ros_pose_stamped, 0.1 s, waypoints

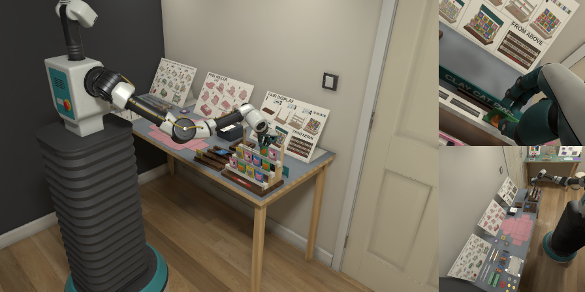R 556 -557 985, 10 14 -99, 99 -5 9, 14, tips 15 33 125, 24 61 125, 6 61 125, -10 41 62, -22 40 57. Base. Camera -744 -1406 1798, 67 58 -47, 66 -76 0
pose: {position: {x: 0.5559, y: -0.5568, z: 0.9848}, orientation: {x: -0.721, y: -0.687, z: -0.082, w: 0.016}}
gripper: {position: 0.0137}
thumb: {thumb_x: 0.0151, thumb_y: 0.0326, thumb_z: 0.1246}
index: {index_x: 0.0239, index_y: 0.0612, index_z: 0.1255}
middle: {middle_x: 0.0061, middle_y: 0.0613, middle_z: 0.1254}
ring: {ring_x: -0.0096, ring_y: 0.0409, ring_z: 0.0624}
little: {little_x: -0.0216, little_y: 0.0396, little_z: 0.0565}
base: {forward: 0.0000, left: 0.0000, turn_left: 0.000}

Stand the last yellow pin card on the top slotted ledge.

pose: {position: {x: 0.5559, y: -0.5569, z: 0.9850}, orientation: {x: -0.722, y: -0.688, z: -0.078, w: 0.012}}
gripper: {position: 0.0145}
thumb: {thumb_x: 0.0151, thumb_y: 0.0325, thumb_z: 0.1246}
index: {index_x: 0.0239, index_y: 0.0615, index_z: 0.1256}
middle: {middle_x: 0.0060, middle_y: 0.0619, middle_z: 0.1255}
ring: {ring_x: -0.0101, ring_y: 0.0416, ring_z: 0.0639}
little: {little_x: -0.0221, little_y: 0.0400, little_z: 0.0571}
base: {forward: 0.0000, left: -0.0006, turn_left: 0.000}
